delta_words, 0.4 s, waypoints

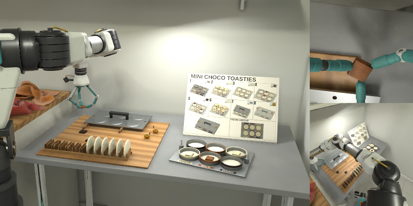R -372 632 1702, 0 100 1, 59 -1 80, 32, tips 0 -21 166, 21 11 167, -20 10 167. Base. Camera 1421, 0 32 95, 100 -1 0

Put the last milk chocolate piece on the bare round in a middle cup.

R right 132 up 29 near 86 ccw 2 close 15t500502499i494498498m506499497 B500500500
